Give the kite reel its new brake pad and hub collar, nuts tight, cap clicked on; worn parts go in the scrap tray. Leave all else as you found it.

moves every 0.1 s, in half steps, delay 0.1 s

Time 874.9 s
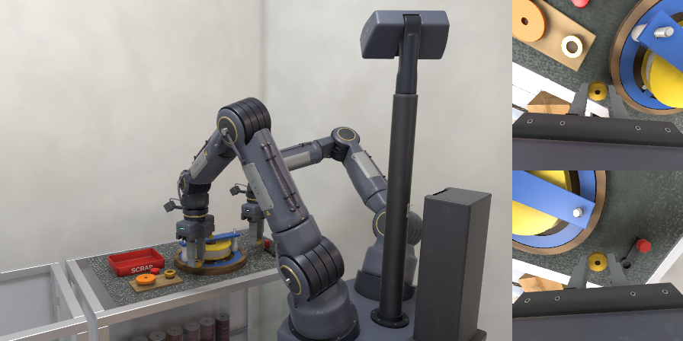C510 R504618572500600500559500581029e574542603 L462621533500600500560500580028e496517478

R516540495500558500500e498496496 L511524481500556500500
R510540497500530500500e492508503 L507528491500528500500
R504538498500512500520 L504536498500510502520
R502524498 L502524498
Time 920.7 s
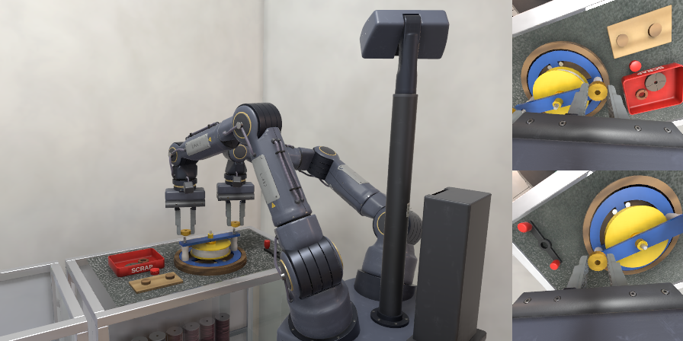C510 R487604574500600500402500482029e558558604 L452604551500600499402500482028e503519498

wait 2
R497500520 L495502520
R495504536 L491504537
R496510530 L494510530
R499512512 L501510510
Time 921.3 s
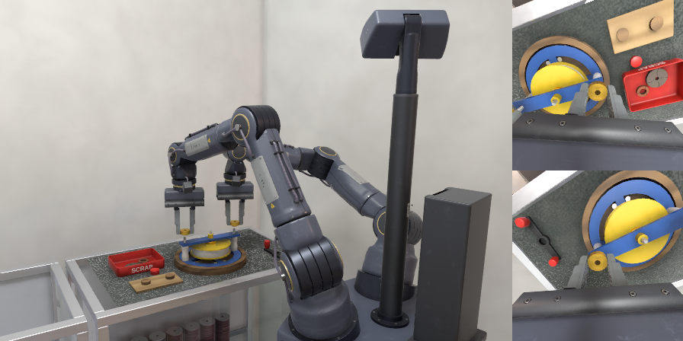C510 R486604578500600500402500482029e558558605 L450604555500600499402500482028e501521501

R502510498 L502508498502498502500
R502508496 L502508496
R502508498 L502510498
R502508500 L502510500
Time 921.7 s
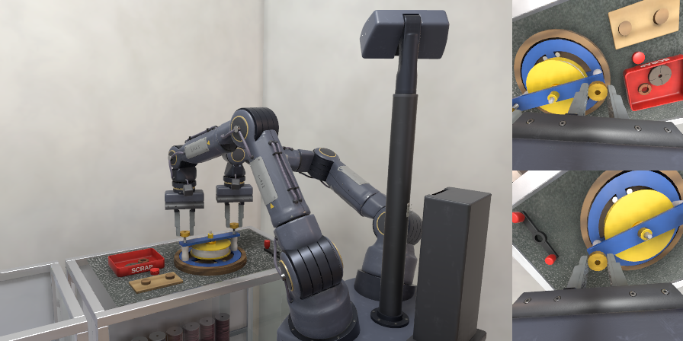C510 R485607579500600500402500482029e558559605 L450607557500600500402500481028e501522502

hold
hold
R502498498 L502498498
hold
hold
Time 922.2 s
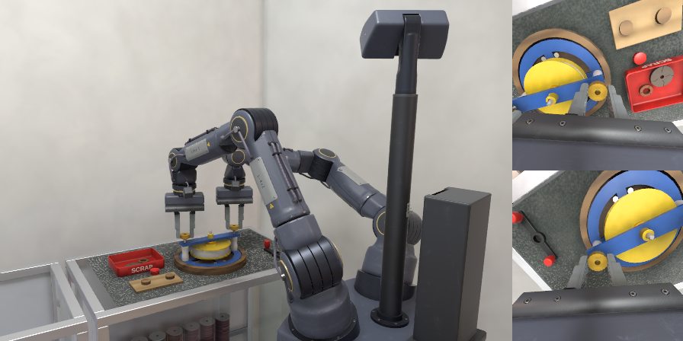C510 R485608580500600500402500482029e558560606 L450608557500600500402500481028e501522503

hold
R502506498e498512504 L502504498
R502510498500508500500 L502510498500508500500
R502508500500548500500 L502508500500550500500
R502502500500594500500e504488496 L502502500500596500500
R502500498500618500500 L502500500500618500500
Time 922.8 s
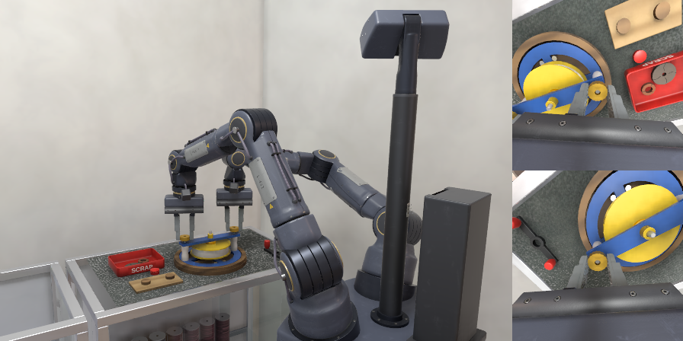C510 R485609580500600500400500495029e558560606 L450610557500600500400500495028e500522503

R502500498500620500500e503482492 L502500500500620500500
R502500498500622500500 L502500500500622500500
R502500498500624500500e503482492 L502500500500624500500
R502500500500622500500 L502500500500622500500
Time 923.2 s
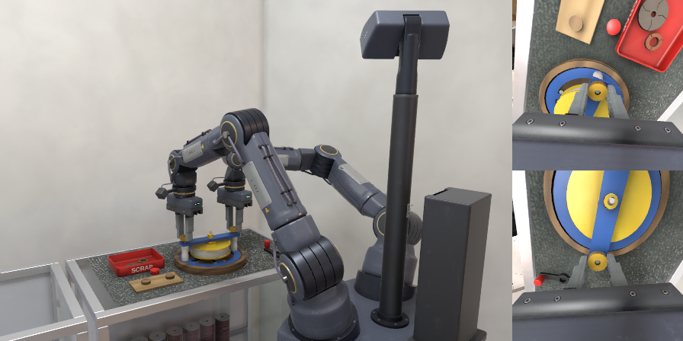C510 R486609580500600500433500574029e560556604 L450610557500600500433500574028e495523498

R502500500500622500500e501480488 L502500500500622500500
R500500500500622500500 L504500498500622500500
R500500500500624500500e501480486 L504500498500624500500
R502500500500622500500 L502500498500622500500
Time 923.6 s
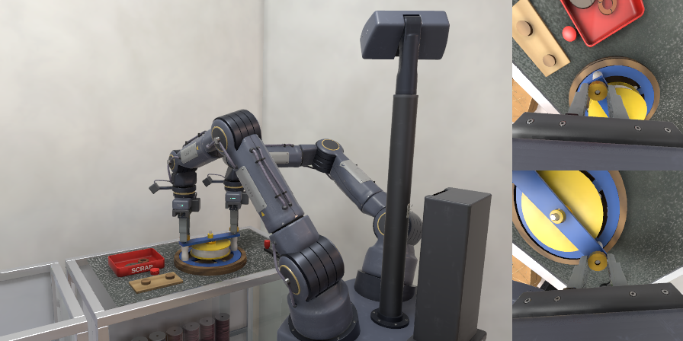C510 R486609579500600500515500599029e561551602 L450610557500600500515500599028e490524494

R502500500500622500500e501480486 L502500500500622500500
R502500500500624500500 L502498500500622500500
R502500500500622500500e499480486 L502498500500622500500
R502500500500622500500 L502498498500622500500
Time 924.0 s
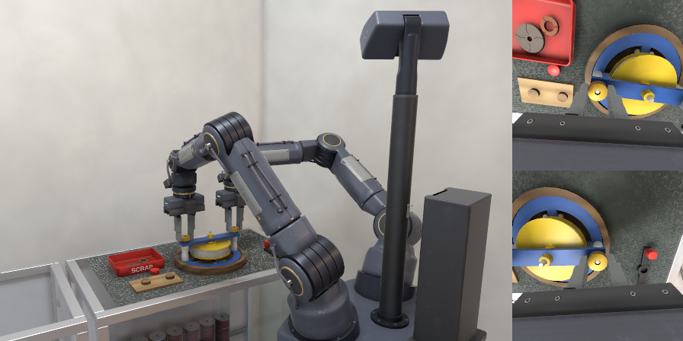C510 R485609579500600500587500550029e561546598 L450610557500600500587500550028e486526491

R502500500500624500500e499480482 L504498498500624500500
R502500500500622500500 L504498498500622500500
R502500500500622500500e499482482 L502498498500620500500
R504500500500620500500 L502498500500620500500
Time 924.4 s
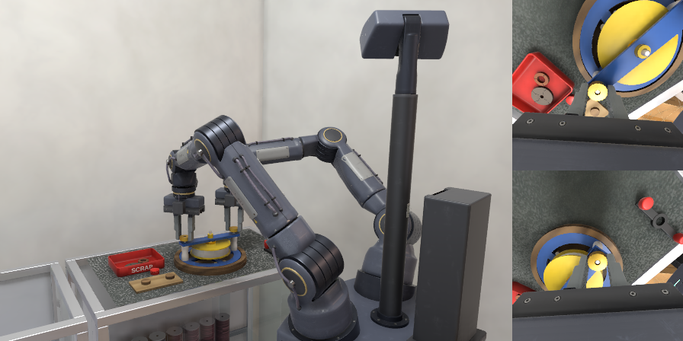C510 R485610580500600500593500463029e562541595 L450610557500600500593500463028e481528488

R504500500500612500510 L502498500500614500510
R504500500500574500500 L502498498500574500500
R504500500500530500500e498502498 L504498498500528500500
L504498500500506500500
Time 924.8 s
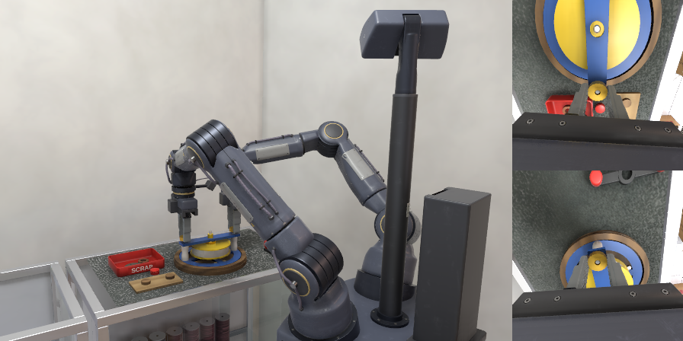C510 R485610580500600500543500410029e562537590 L450610557500600500543500410032e478531486

hold
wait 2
R502498498
hold
hold
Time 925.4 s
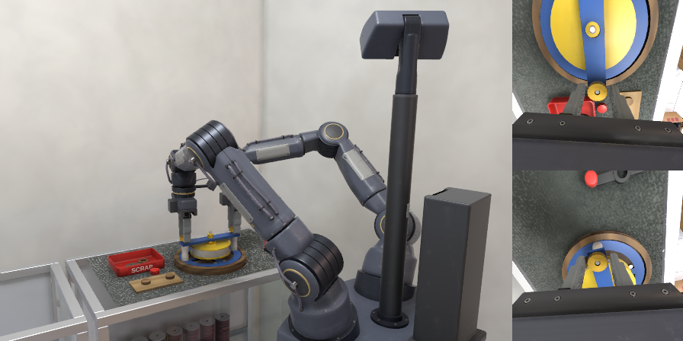C510 R486610580500600500540500408039e562537591 L450610557501600500540500409038e478531486

R502498500500450500500 L502500498500450500500
R502498500500400500500e495520518 L502498498500400500500
R502500500500378500500 L502498500500378500500
R502500500500378500500e496526522 L502498500500378502500
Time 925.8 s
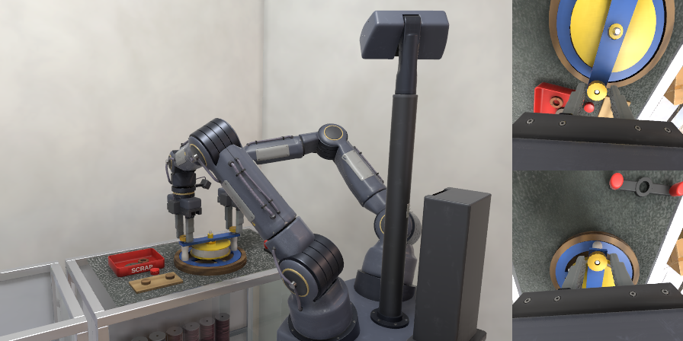C510 R485610580500600500576500435039e562539592 L450610557501600500576500436038e480530487

R502498498500376500500 L502498500500376500500
R504498500500378500500e496526522 L502498500500378500500
R502498498500376500500 L502498500500376500500
R502500500500376500500e495528520 L504498498500376500500
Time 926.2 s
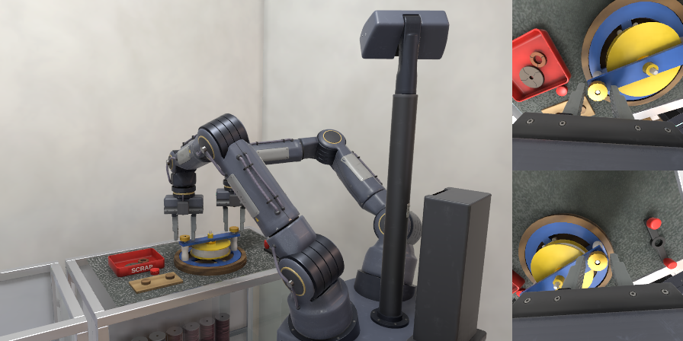C510 R486610580500600500598500519039e562544597 L450610557500600500598500520038e484527490

R502500498500378500500 L504498498500378500500
R502500500500378500500e495528516 L502498498500378500500e513498515
R502498498500378502500 L502500500500380500500
R502498500500378502500e495528516 L502500500500378500500
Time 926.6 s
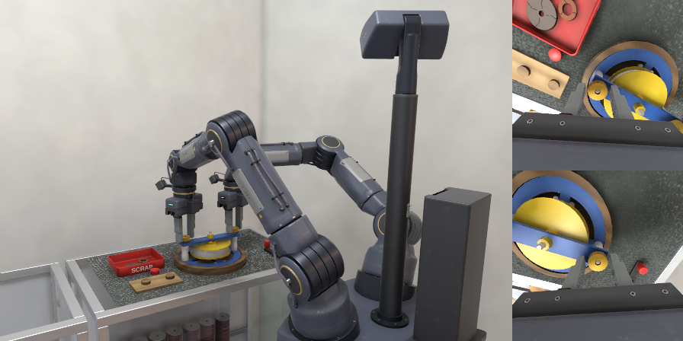C510 R485610580500600500546500589039e561549600 L450610557500600500546500589038e488525492

R504498498500376500500 L502498500500376500500
R502500500500378500500 L502498498500378500500
R502498498502376500500e493526511 L502498498500376500500
R502500498502380500500 L502498498500380500500
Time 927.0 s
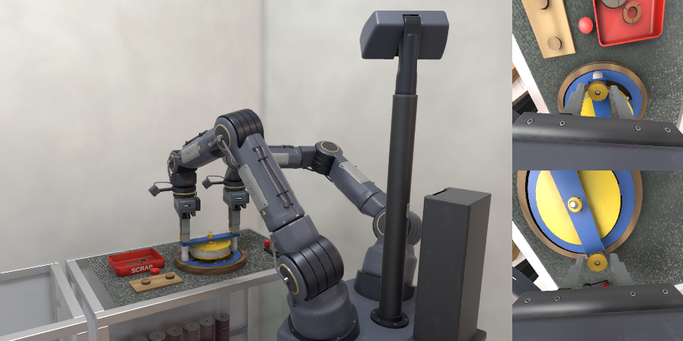C510 R485610580500600500460500592039e560554603 L450610557500600500460500591038e492524496

R502500498500376500500 L502498500500378500500
R502498500500376500500e495524510 L502498500500376500500
R502498500500378500500 L502498500500376500500
R502500498500384500462e492522507 L502498498500384500462
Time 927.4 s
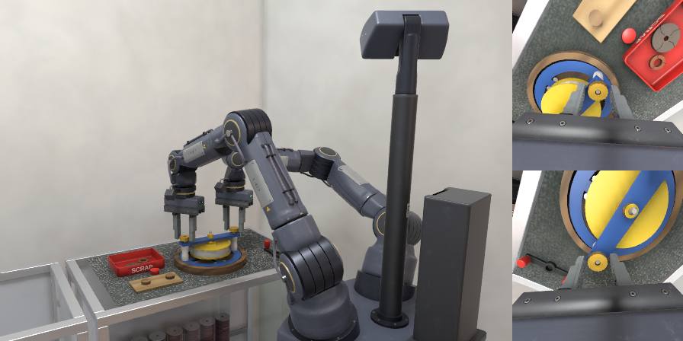C510 R486609580500600500404500526039e559559605 L450610557500600500403500526038e497523500

R502500498500424500500 L502500498500426500500
R502498498500480500500 L502500498500480502500
R502498500500544502500e502496500 L502498498500544502500
R502498500500594502500 L502498498500596500500
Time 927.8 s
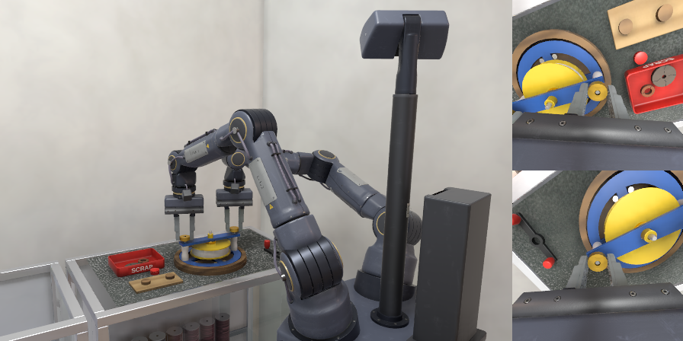C510 R485610580500600500401500487029e558561606 L450610557500600500401500487029e500523503

R502498500500618500500e503480492 L502498498500620500500
R502498500500624500500e501482492 L502498498500622500500
R502498500500624500500 L502498498500622500500
R502498500500624500500e501480490 L502498500500624500500
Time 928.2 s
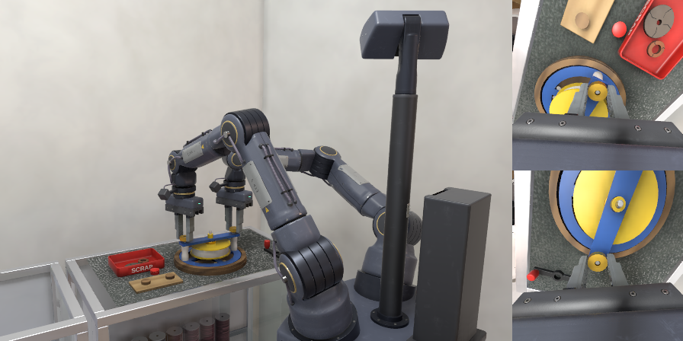C510 R485610580500600500424500566029e559558605 L450610557500600500424500565029e496523499

R502498498500622500500 L504498500500624500500
R502498498500622500500e501480488 L504498500500622500500
R502498498500622500500 L504498498500620500500
R502498498500624500500e501480486 L504498498500624500500
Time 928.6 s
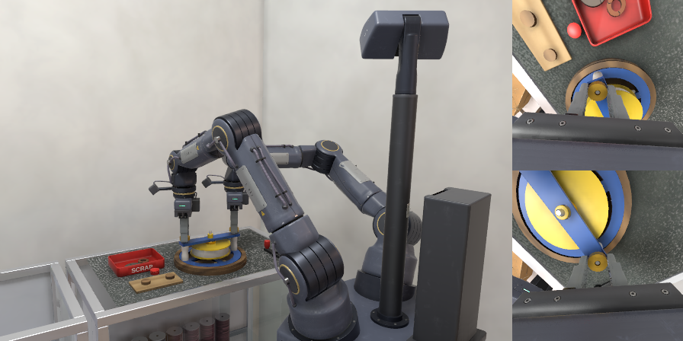C510 R485610580500600500503500600029e560553603 L450610557500600500504500600029e491524495

R502498498500624500500 L504498498500624500500
R504498500500624500500e501480486 L502498500500624500500
R502498500500622500500 L502498500500622500500
R502498500500622500500 L502498500500622500500
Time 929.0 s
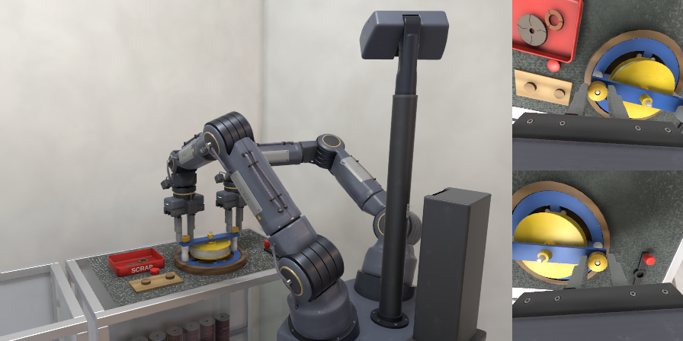C510 R485610580500600500581500559029e561548600 L450610557500600500581500559029e487526492

R502498498500622500500e501480484 L502498500500622500500
R502498498500622500500 L502498498500622500500
R502498500500622500500 L504498498500622500500
R502498500500624500500e501482482 L504498498500624500500
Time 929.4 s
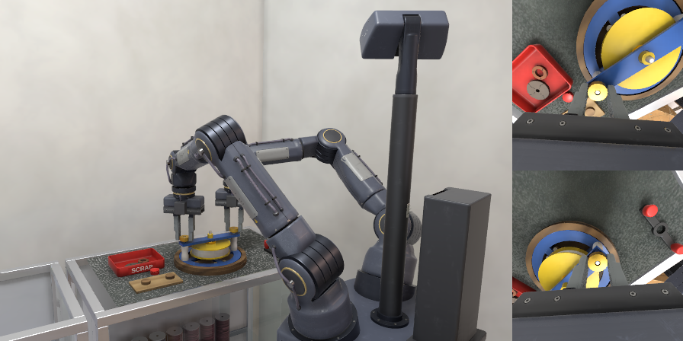C510 R485610580500600500597500475029e562543596 L450610557500600500597500475029e482528489

R502498500500624500500 L502498500500624500500
R502498498500616500510 L502498500500614500510
R502498498500574500509 L502498500500572500509
R504498498500528500500 L504498500500530500500
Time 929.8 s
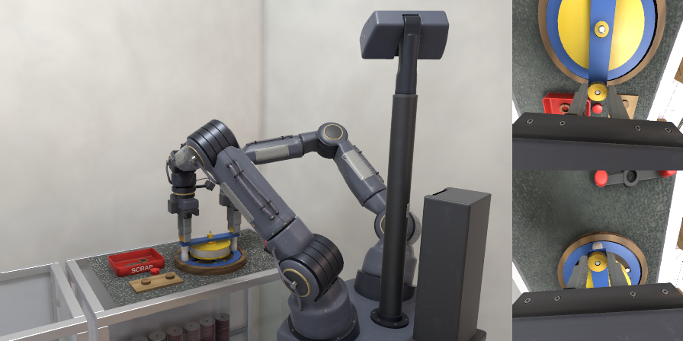C510 R485610580500600500545500411029e562538591 L450610557500600500546500411029e478530486

hold
hold
R502500500500500500500
hold
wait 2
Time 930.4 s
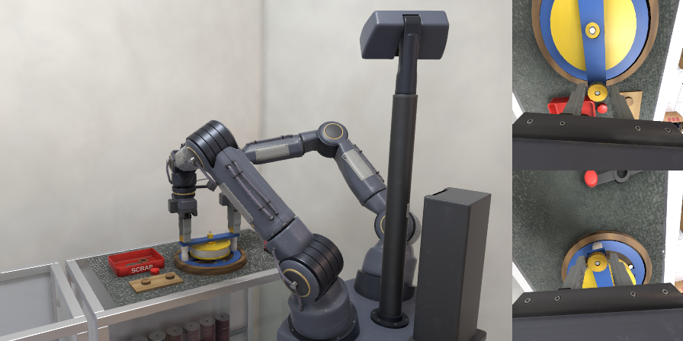C510 R486610580500600500540500408038e562537590 L450610557500600500540500408038e478531486

hold
hold
R504498500
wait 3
R502500500500450500500e499516516 L502498498500450500500
R502500500500400500500 L502498498500400500500
R504498500500380500500e498526526 L502498500500378500500
